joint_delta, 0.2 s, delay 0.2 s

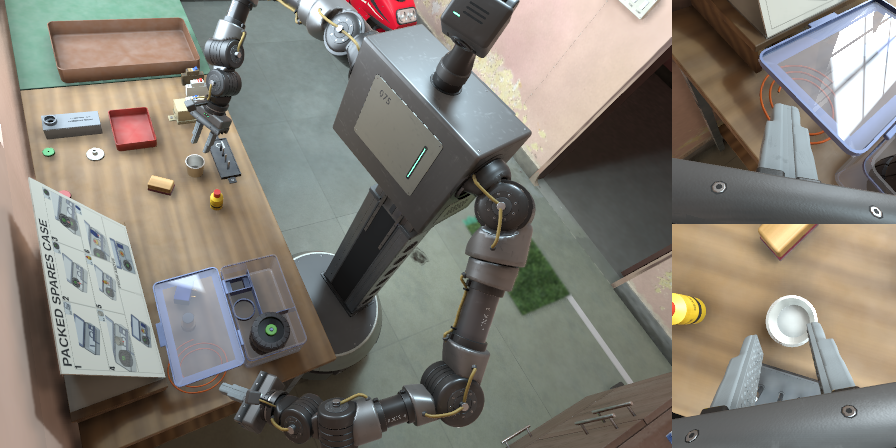R joints 40 87 -90 121 -19 -26 -95, 339 -464 124, 39 12 -91, 30 -95 0, 38. L joints 38 38 -51 75 -41 5 -143, 611 201 124, 41 -71 -57, -87 -49 0, 0. Torso joints 873. Base. Camera 761 367 1169, -49 -32 -81, -78 57 26

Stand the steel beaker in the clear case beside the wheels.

R478455491440535507483530 L500500500500500500500501 B500500500
